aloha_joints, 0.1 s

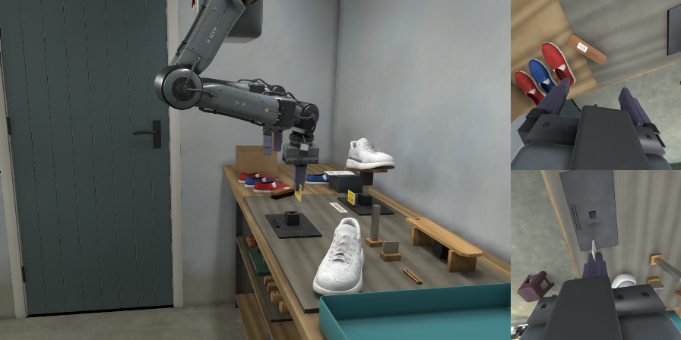R joints -37 6 -14 120 -10 -82 -65, 199 -145 161, 0 10 -100, 100 0 0, 2. L joints -39 -4 5 128 6 -89 -45, 210 271 199, 0 0 -100, -55 -84 0, 94. Torso joints 727. Base. Camera -135 -1321 463, 17 96 -21, 99 -17 2
[-0.674, -0.066, 0.081, 2.229, 0.099, -1.554, -0.781, 1.00, -0.642, 0.108, -0.251, 2.100, -0.181, -1.423, -1.129, 0.02, 0.727, 0.000, 0.000, 0.000]

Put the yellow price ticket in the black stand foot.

[-0.675, -0.066, 0.082, 2.230, 0.098, -1.554, -0.781, 1.00, -0.577, 0.241, -0.508, 1.969, -0.026, -1.294, -1.000, 0.00, 0.727, 0.000, 0.000, 0.000]
